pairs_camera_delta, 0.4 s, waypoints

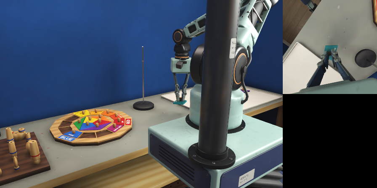R 186 12 1138, 2 95 30, -100 1 2, 12. Base. Camera 448, -2 -95 -30

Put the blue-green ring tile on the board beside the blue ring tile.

position x=-142 y=+17 z=-48 rotation rx=-0.4 ry=-18.7 rz=-5.4 grip=-12
